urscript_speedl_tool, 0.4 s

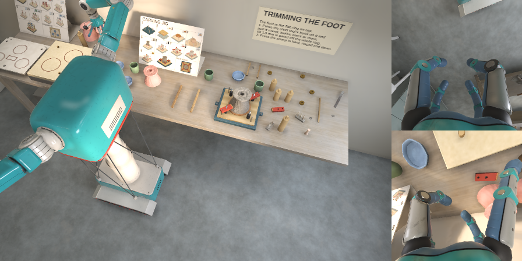R -605 1091 1401, 14 99 0, -16 2 99, 27, tips 0 -21 111, 95 0 110, 0 20 111, -95 0 110. L -946 1071 446, 0 100 -1, 98 0 18, 53, tips 0 33 123, 33 0 123, 0 -33 123, -33 0 123. Base. Camera 1256, 0 86 52, 100 0 0

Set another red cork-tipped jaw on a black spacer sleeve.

speedl(in_tool([-0.044, 0.073, 0.078, 0.02, -0.05, 0.33]), a=5) # right
rq_move(200) # right
set_thumb([0.000, 0.000, 0.000]) # right
set_index([0.000, 0.000, 0.000]) # right
set_middle([0.000, 0.000, 0.000]) # right
set_ring([0.000, 0.000, 0.000]) # right
speedl(in_tool([0.000, 0.000, 0.000, 0.00, 0.00, 0.00]), a=5) # left
rq_move(148) # left
set_thumb([0.000, 0.000, 0.000]) # left
set_index([0.000, 0.000, 0.000]) # left
set_middle([0.000, 0.000, 0.000]) # left
set_ring([0.000, 0.000, 0.000]) # left
set_base([0.000, 0.000, 0.000])
